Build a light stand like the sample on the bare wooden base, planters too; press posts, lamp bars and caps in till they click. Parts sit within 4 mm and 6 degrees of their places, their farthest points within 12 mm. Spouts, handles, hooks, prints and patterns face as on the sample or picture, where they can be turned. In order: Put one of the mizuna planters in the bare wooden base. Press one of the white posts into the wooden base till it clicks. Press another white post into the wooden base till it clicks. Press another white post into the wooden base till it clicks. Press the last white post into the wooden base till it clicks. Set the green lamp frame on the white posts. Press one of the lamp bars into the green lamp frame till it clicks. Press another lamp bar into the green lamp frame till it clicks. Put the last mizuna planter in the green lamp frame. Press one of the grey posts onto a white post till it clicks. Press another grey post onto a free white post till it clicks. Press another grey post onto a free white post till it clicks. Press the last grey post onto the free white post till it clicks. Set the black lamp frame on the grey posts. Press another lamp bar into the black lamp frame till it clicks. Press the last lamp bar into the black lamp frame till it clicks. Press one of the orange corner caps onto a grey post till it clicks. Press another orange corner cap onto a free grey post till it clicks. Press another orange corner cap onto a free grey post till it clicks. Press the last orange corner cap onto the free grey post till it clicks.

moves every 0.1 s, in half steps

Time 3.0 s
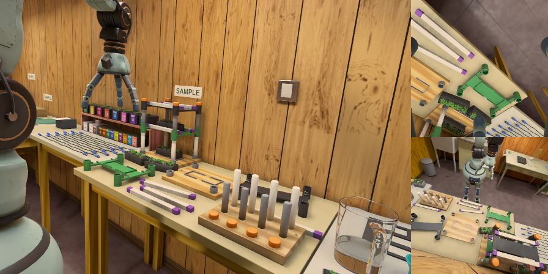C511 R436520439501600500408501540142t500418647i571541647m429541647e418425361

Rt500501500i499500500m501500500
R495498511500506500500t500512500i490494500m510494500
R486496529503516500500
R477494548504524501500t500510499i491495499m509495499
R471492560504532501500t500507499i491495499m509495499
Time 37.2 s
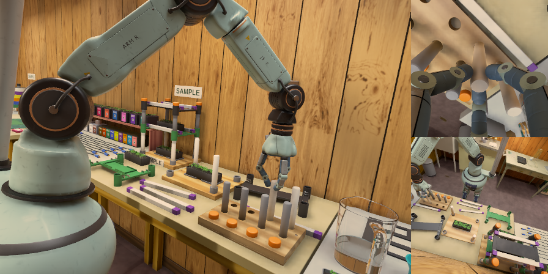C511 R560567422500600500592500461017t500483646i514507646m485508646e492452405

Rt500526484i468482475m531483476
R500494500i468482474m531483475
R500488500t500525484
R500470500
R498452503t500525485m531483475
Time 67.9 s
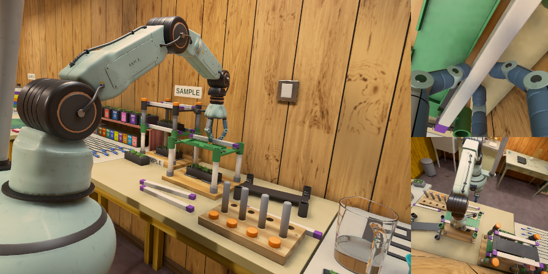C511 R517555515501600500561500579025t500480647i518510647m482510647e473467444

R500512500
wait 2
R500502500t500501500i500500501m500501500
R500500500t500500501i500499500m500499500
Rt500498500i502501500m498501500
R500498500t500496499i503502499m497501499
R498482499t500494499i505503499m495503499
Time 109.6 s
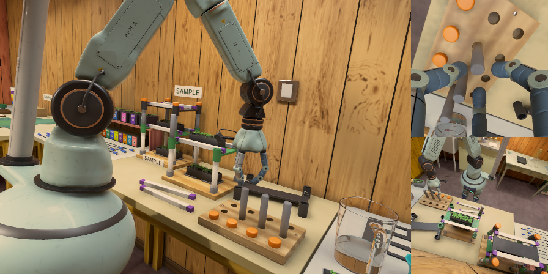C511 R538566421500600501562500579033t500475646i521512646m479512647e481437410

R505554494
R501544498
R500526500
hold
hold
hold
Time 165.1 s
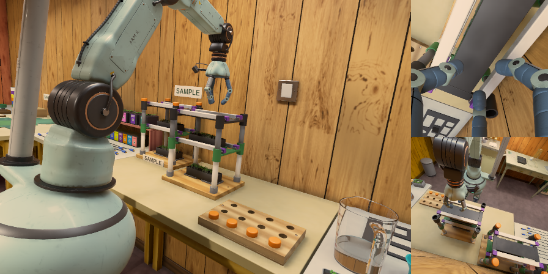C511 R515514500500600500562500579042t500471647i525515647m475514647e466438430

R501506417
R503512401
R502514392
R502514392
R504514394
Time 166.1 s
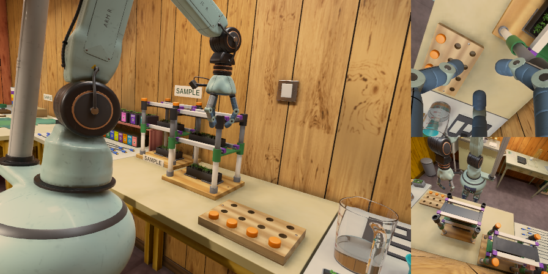C511 R516531449500600500562500579042t500471647i525515647m475514647e453426405

R502594447
R502594447
R502594447
R502594447
R501594448
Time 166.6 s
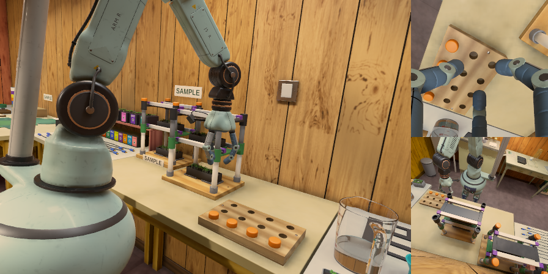C511 R516557434500600500561500579042t500471647i525515647m475514647e463429409

R500594446
R500592446
R502592447
R501586454
R500576466
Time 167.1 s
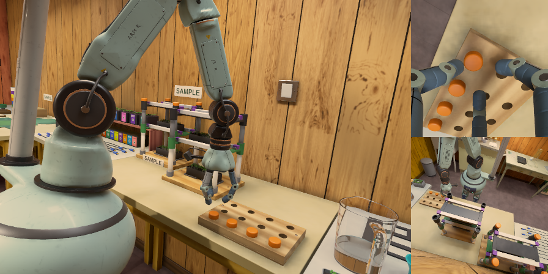C511 R517582421499600500561500579042t500471647i525515647m475514647e482438413

R500562480
R499548492
R498526499
hold
hold
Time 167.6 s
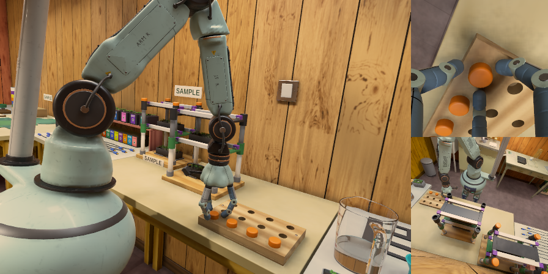C511 R516590419500600500561500579042t500471647i525515647m475514647e491445416

hold
R502502501500502500500t500511500i490494500m509495500
R503504502t500508497i490494496m509495496
Rt500504500i496498500m503498500
Rt500501500i499499500m501500500
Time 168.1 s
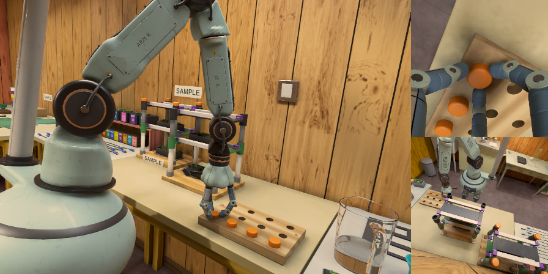C511 R517591419500600500562500578029t500477646i519511646m480511646e491445416

Rt500513495i486492493m514492494
Rt500523488i472484482m527485483
R500498500t500527484i467481475m532481476
R500492500t500526485i469482477m531482477
R500472500t500525486
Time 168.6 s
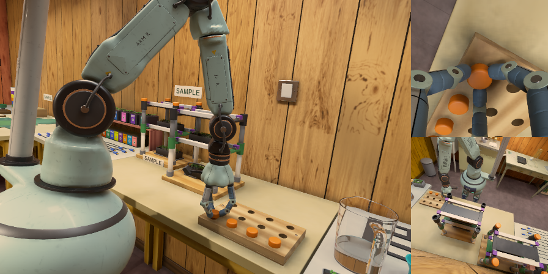C511 R517589419500600500562500578024t500481645i517510645m483510645e491444416

R498452503
R490442517
R482438534
R473436554
R468434568
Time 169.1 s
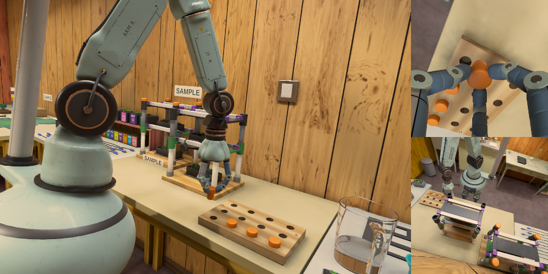C511 R512573428500600500562500578024t500481645i517510645m483510645e475435413

R464434573
R463432574
R464432576
R463432577
R462434576
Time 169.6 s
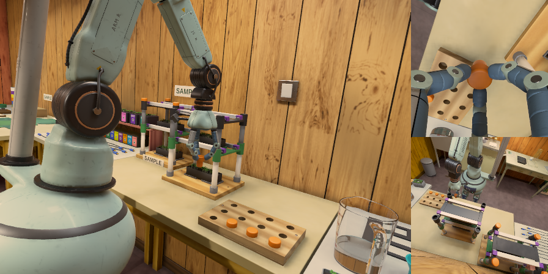C511 R502554448501600499562500578024t500481645i517510645m483510645e458428410

R462432576
R463432574
R464434576
R464434576
R464434573
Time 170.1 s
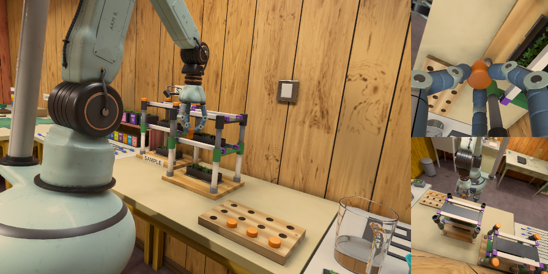C511 R492536469501600499562500578024t500481645i517510645m483510645e452427407

R463432574
R463432574
R464432576
R466434574
R464436573i470483478m530481477
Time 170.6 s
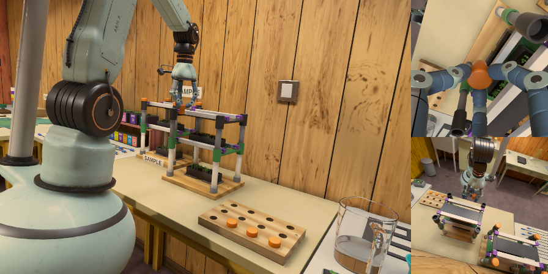C511 R482517489501600500562500578024t500481645i517510645m483510645e451428411

R465440568
R471454556
R480470545
R483488537
R482504534
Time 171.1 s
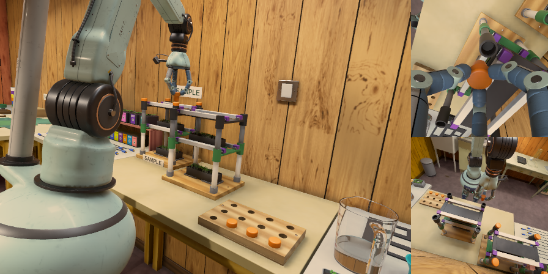C511 R476508502501600500562500578024t500481645i517510645m483510645e452430420

R485522527
R491532518
R496524509
hold
hold
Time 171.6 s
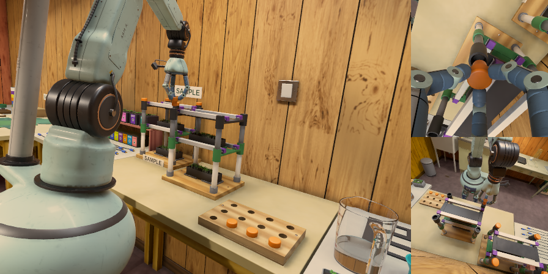C511 R474513506500600500562500578024t500481645i517510645m483510645e452432424

hold
R498504499
R497512498
R497522498
R498532499498500499500
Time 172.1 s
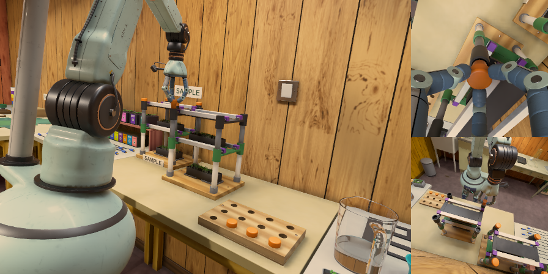C511 R473517505501600500562500578024t500481645i517510645m483510645e452432424

R500534500
R500536500
R500534500
R500536500
R500536500t500526485i469481477m531482477
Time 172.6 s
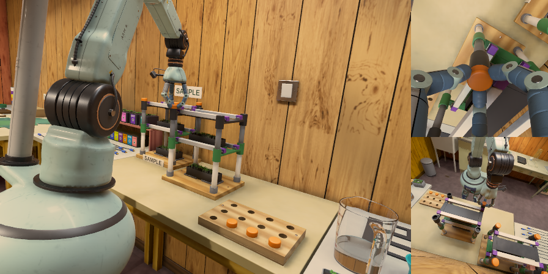C511 R473522505501600500562499578023t500481644i516511644m483511644e453432426

hold
hold
R502516501t500513494i483489491m518489491
R502500501t500499500i499500500m501500500
R500498500t500498500i501501500m499501500
R501496498t500497500i503502500m497502500
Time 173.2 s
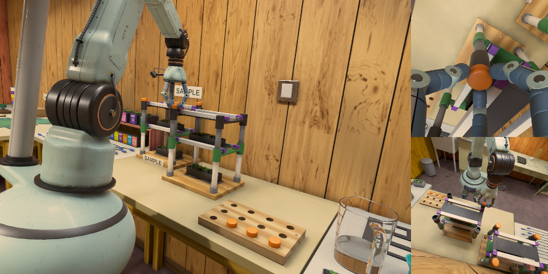C511 R473521505501600499562500578028t500479645i518512645m481512645e453432425

R505476494
R508456489t500498500
R513456475i501500500
R519470464t500497501i503501501m498501501
R522488459t500496501i504501501m497501501
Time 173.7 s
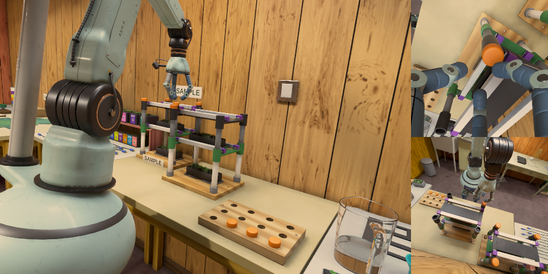C511 R477512499501600500562500578035t500475645i522513645m478513645e452430420

R526506457t500496501i503501501m497501501
R532526446t500497501i502501501m497501501
R540542432500500500500
R543552425
R544558423i501500500
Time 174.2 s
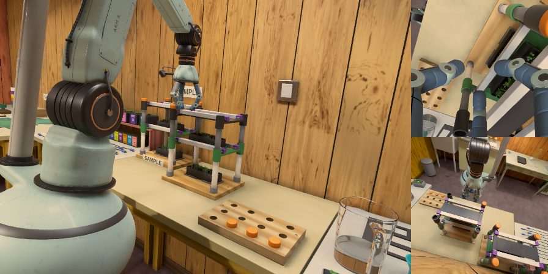C511 R487522482500600500562500578041t500471646i524514647m475514646e452427411

R546562424
R544562426
R544562426
R544560423
R544560423
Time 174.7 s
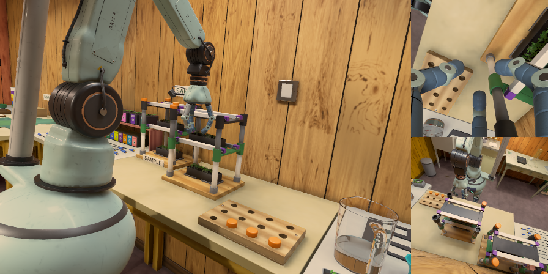C511 R499539462500600500562500578042t500471646i525514646m475514646e453427407

R544562423
R544562423
R544562426
R546562424
R546562424
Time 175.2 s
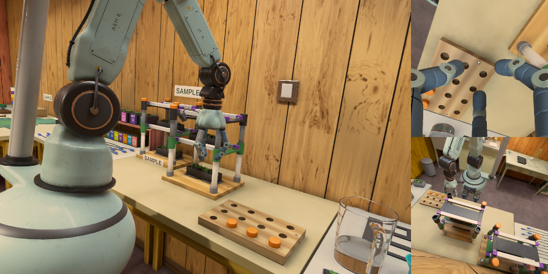C511 R511556441500600500562500578042t500471646i525514646m475514646e460429410

R544562423
R544562423500498500500
R544562423
R546562424498500499500
R544560426
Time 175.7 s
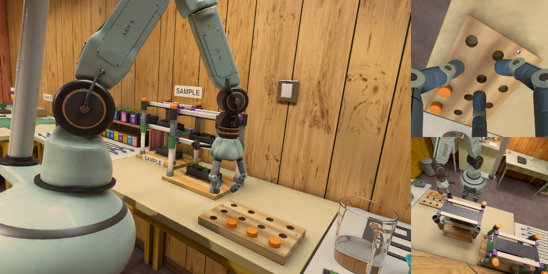C511 R523573420499600500562500579042t500471646i525514646m475514646e477435411

R541560431
R532558446
R520554465
R510548483
R504542495
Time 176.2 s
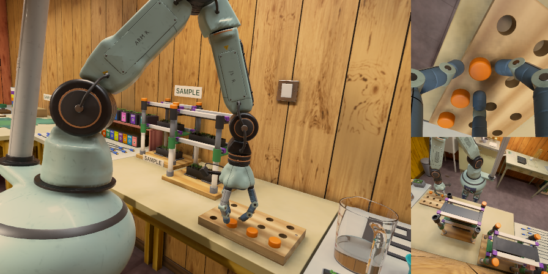C511 R529588409499600500562500579042t500471646i525514646m475514646e494445409

R500526500
hold
hold
hold
R500504500t500511500i490495500m509495500
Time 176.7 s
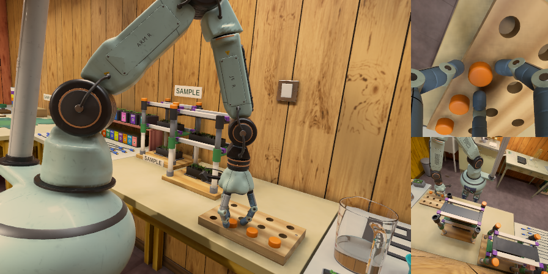C511 R529590409500600500562500579041t500472647i525514646m475514646e496447410

R500508503t500507498i491495497m508495497
Rt500503500i497498500m502499500
R500500500t500501500i499500500m500500501
Rt500512495i486492493m514492494
Rt500521490i475486485m525486485
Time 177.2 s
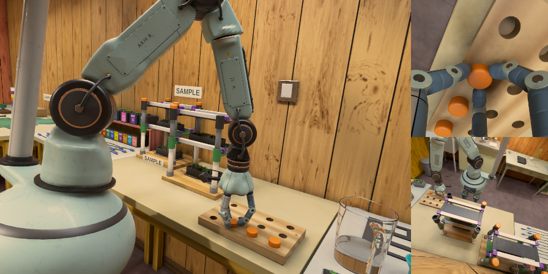C511 R529591410500600500562500579025t500480645i518510645m482511646e497447410

R500498500t500517492i479488488m521488488
R500492500t500519491i477486486m523487486
R500472500i476486485m524486485
R499450504t500519490
R496436519
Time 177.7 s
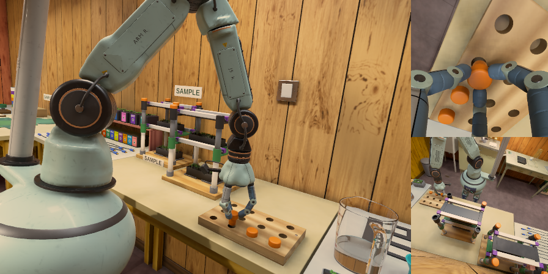C511 R529583410500600500562500579024t500481645i517510645m482511645e492443409

R494428538
R492420551t500520489i475485483m525484483
R490416557t500523487i472483480m528483480
R491414560t500526485i469482477m531481477
R492416561m532481476
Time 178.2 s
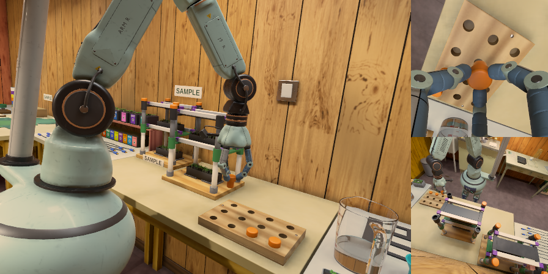C511 R527560425500600499562500579024t500481645i517510645m482511645e473433409

R491416560
R489416562
R489416562
R491416560
R492416558
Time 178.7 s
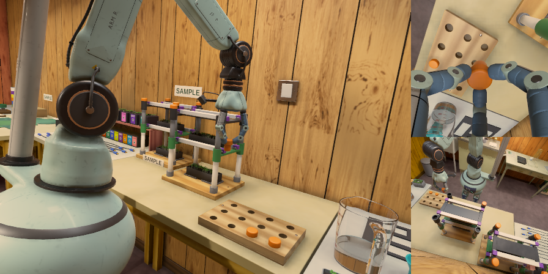C511 R524537441500600499562500579023t500481645i517510645m482511645e460428407

R491416560t500525485m531481477
R491416560
R491418560
R491420560
R491426556
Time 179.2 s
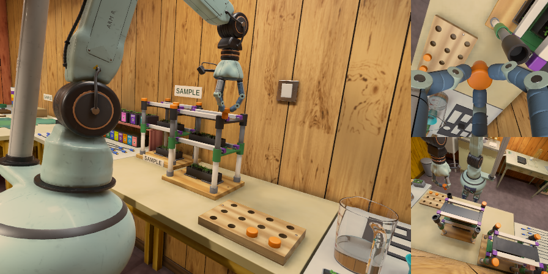C511 R521514458500600499562500579023t500481645i517510645m482511645e455427407

R493444547
R494464538
R494486535
R495504534
R495522526
